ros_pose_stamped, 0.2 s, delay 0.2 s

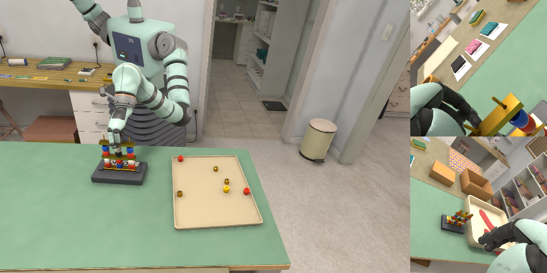R 405 4 474, 0 0 -100, 100 0 0, 81, tips 13 -10 103, 18 89 104, 3 90 105. L 522 425 116, 3 -1 -100, -82 -57 -2, 5, tips 15 -26 90, 15 -50 92, 5 -37 53. Base. Camera 882 936 536, -73 -44 -53, -56 82 9
right_pose: {position: {x: 0.4055, y: 0.0044, z: 0.4739}, orientation: {x: 0.707, y: 0.707, z: 0.001, w: 0.000}}
right_gripper: {position: 0.0806}
right_thumb: {thumb_x: 0.0126, thumb_y: -0.0103, thumb_z: 0.1033}
right_index: {index_x: 0.0178, index_y: 0.0890, index_z: 0.1043}
right_middle: {middle_x: 0.0034, middle_y: 0.0896, middle_z: 0.1053}
left_pose: {position: {x: 0.5220, y: 0.4247, z: 0.1161}, orientation: {x: -0.886, y: 0.463, z: -0.016, w: 0.003}}
left_gripper: {position: 0.0054}
left_thumb: {thumb_x: 0.0146, thumb_y: -0.0258, thumb_z: 0.0902}
left_index: {index_x: 0.0153, index_y: -0.0503, index_z: 0.0918}
left_middle: {middle_x: 0.0052, middle_y: -0.0374, middle_z: 0.0530}
base: {forward: 0.0000, left: 0.0000, turn_left: 0.000}

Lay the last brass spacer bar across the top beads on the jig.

left_pose: {position: {x: 0.5216, y: 0.4246, z: 0.1110}, orientation: {x: -0.886, y: 0.463, z: -0.017, w: 0.003}}
left_gripper: {position: 0.0087}
left_thumb: {thumb_x: 0.0148, thumb_y: -0.0237, thumb_z: 0.0903}
left_index: {index_x: 0.0153, index_y: -0.0522, index_z: 0.0921}
left_middle: {middle_x: 0.0052, middle_y: -0.0375, middle_z: 0.0530}
base: {forward: -0.0001, left: 0.0000, turn_left: 0.000}
